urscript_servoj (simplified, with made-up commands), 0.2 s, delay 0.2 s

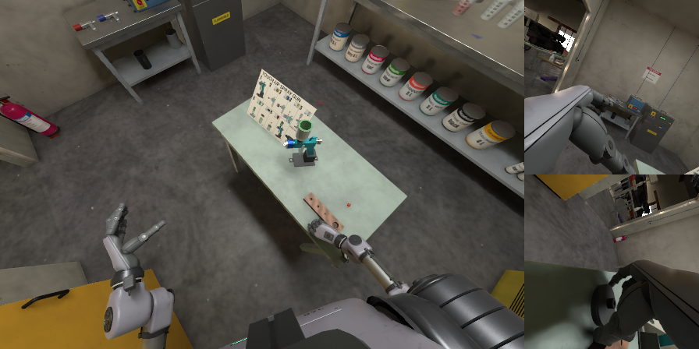R joints -40 23 94 101 -19 -140, 201 -319 17, 54 -22 -81, 47 88 7, 49, tips 15 3 125, 24 91 125, 5 44 74, -11 40 66, -27 38 59. L joints -40 23 139 -36 -25 121, 383 286 451, 78 -52 -36, -61 -76 -22, 96, tips 15 12 123, 26 -105 124, 5 -106 125, -16 -106 122, -40 -102 103. Torso joints 711. Base. Head -18 69. Camera 213 -17 958, 34 -11 -93, -31 -95 0
right: servoj([-0.6968, 0.4043, 1.6434, 1.7644, -0.3402, -2.4466])
right: rq_move(125)
right: set_thumb([0.015, 0.003, 0.125])
right: set_index([0.024, 0.091, 0.125])
right: set_middle([0.005, 0.044, 0.074])
right: set_ring([-0.011, 0.040, 0.066])
right: set_little([-0.027, 0.038, 0.059])
left: servoj([-0.6943, 0.4064, 2.4185, -0.6225, -0.4358, 2.1104])
left: rq_move(0)
left: set_thumb([0.015, 0.012, 0.123])
left: set_index([0.026, -0.105, 0.124])
left: set_middle([0.005, -0.106, 0.125])
left: set_ring([-0.016, -0.106, 0.122])
left: set_little([-0.040, -0.102, 0.103])
set_torso([0.711])
set_base([0.000, 0.000, 0.0000])
set_head([-0.3128, 1.2007])

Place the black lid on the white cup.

right: servoj([-0.6957, 0.4056, 1.6421, 1.7684, -0.3415, -2.4497])
right: rq_move(178)
right: set_thumb([0.015, 0.008, 0.125])
right: set_index([0.023, 0.079, 0.125])
right: set_ring([-0.011, 0.040, 0.065])
set_base([0.000, 0.000, 0.0005])
set_head([-0.3114, 1.2003])
